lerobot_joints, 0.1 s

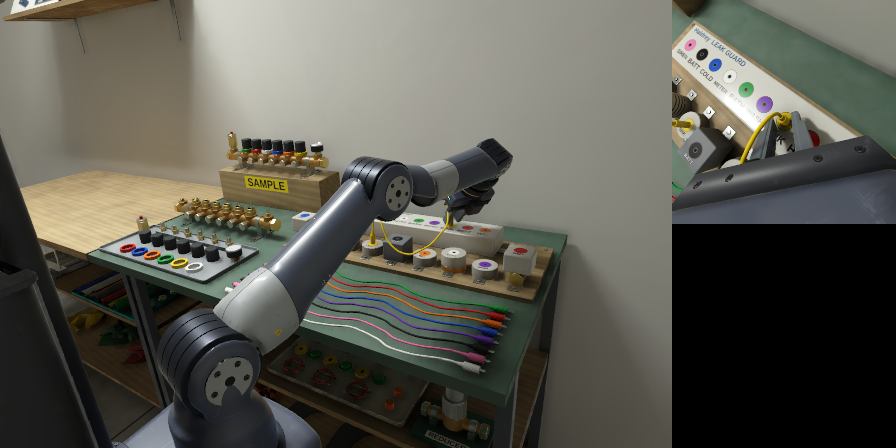R joints 18 69 20 35 79 -73, 778 -94 945, 37 48 -80, 79 -61 0, 23. Torso joints 431. Base. Camera -235 -432 1362, 77 53 -37, 54 -84 -8
{"j1.pos": 17.6, "j2.pos": 68.7, "j3.pos": 19.9, "j4.pos": 35.2, "j5.pos": 79.0, "j6.pos": -73.1, "grip.pos": 21, "t1.pos": 431.0, "forward.pos": 0.0, "left.pos": 0.0, "turn_left.pos": 0.0}

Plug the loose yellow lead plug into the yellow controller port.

{"j1.pos": 17.6, "j2.pos": 68.6, "j3.pos": 19.9, "j4.pos": 35.1, "j5.pos": 79.3, "j6.pos": -73.0, "grip.pos": 23, "t1.pos": 431.1, "forward.pos": -0.1, "left.pos": 0.0, "turn_left.pos": 0.0}
